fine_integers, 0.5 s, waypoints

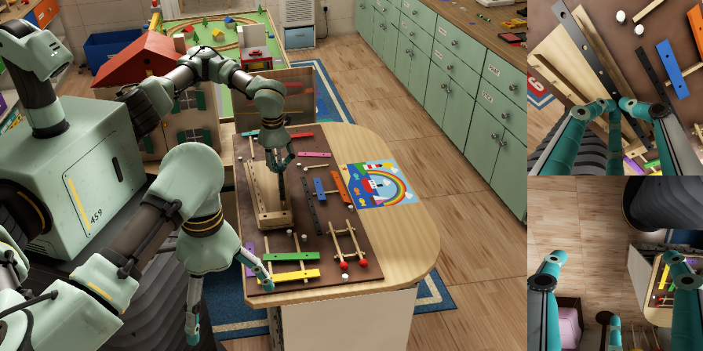R 427 -148 298, 0 0 -100, 0 100 0, 142, tips 0 -82 147, 71 41 147, -71 41 147. L 295 478 90, 2 1 -100, 93 38 2, 2, tips 0 15 146, 6 -3 146, -4 -3 146. Base. Camera 701 -541 863, -33 74 -59, 93 35 -7
42749,-14817,29849,-2,-31393,16,14210,0,-8182,14668,7068,4080,14675,-7070,4080,14674,29547,47813,8998,17492,25985,312,172,0,1489,14603,592,-275,14559,-442,-267,14589,0,0,0

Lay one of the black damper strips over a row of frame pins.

42712,-14796,29850,3,-31404,0,14210,0,-8180,14669,7067,4079,14675,-7068,4079,14675,29659,47451,8353,17164,26052,251,935,0,-203,13613,-1492,845,12956,1666,944,12885,0,0,1
